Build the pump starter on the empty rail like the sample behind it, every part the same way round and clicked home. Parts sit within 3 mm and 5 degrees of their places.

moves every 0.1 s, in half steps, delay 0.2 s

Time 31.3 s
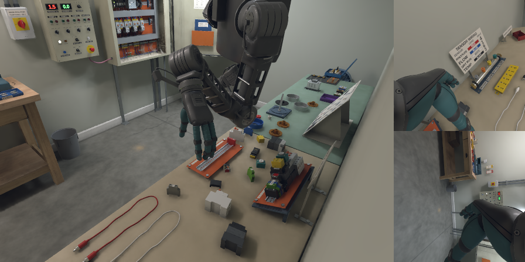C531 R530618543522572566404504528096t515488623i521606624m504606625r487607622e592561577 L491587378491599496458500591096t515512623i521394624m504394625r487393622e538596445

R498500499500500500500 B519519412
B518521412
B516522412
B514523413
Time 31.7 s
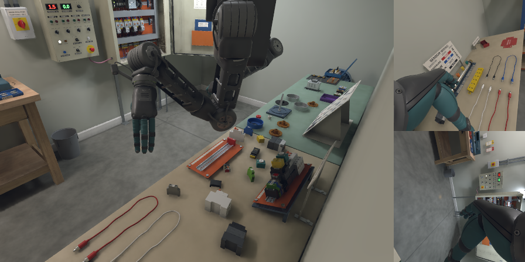C531 R536618536541572557416505554096t515488623i521606624m504606625r487607622e604561554 L451587389490599499486500599096t515512623i521394624m504394625r487393622e518596440

B512522414
B511522416
B509522418
B507522421
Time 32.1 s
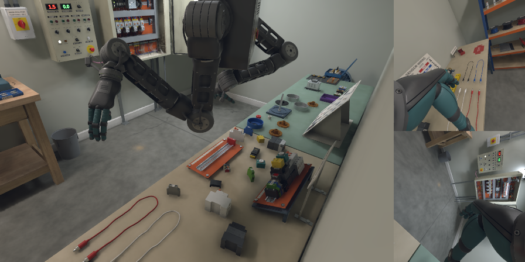C531 R541618527552572546430505572096t515488623i521606624m504606625r487607622e611561527 L426587403490599501508500600096t515512623i521394624m504394625r487393622e500596438

B505520424
B504519428
B502518432
B501516436
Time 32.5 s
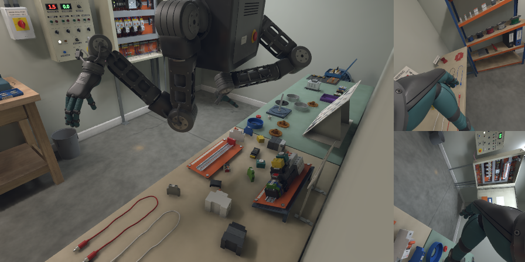C531 R546618516562572532451505587096t515488623i521606624m504606625r487607622e614561501 L403587425491599503533500594096t515512623i521394624m504394625r487393622e486596439

B501514440
B500513445
B499512450
B499510455
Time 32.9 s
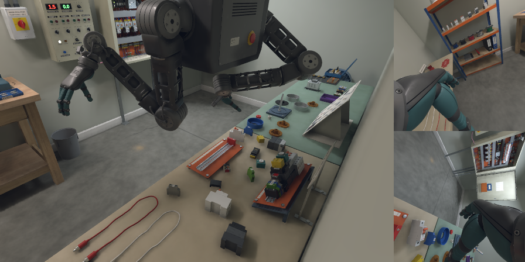C531 R550618507567572520467505594096t515488623i521606624m504606625r487607622e614561479 L393587443491599505549500587096t515512623i521394624m504394625r487393622e477596442

B499508461
B499507467
B499505473
R500500500 B499504480
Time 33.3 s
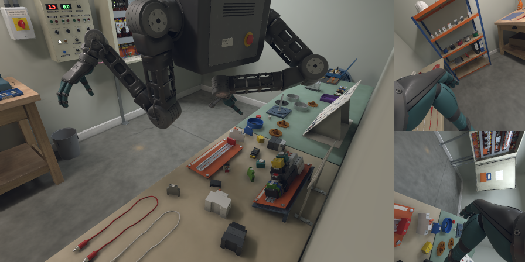C531 R552618501569572513477505597096t515488623i521606624m504606625r487607622e613561466 L389587454492599506558500581096t515512623i521394624m504394625r487393622e472596444

B500503486
B500502492
B499500496
B499500495
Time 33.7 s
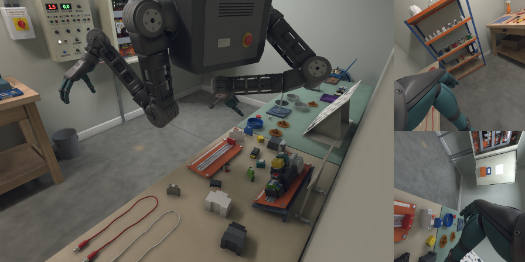C531 R553618498569572509483505598096t515488623i521606624m504606625r487607622e612561460 L388587460492599507563500578096t515512623i521394624m504394625r487393622e470596446

B500502490
B500504483
B499505476
B498506470
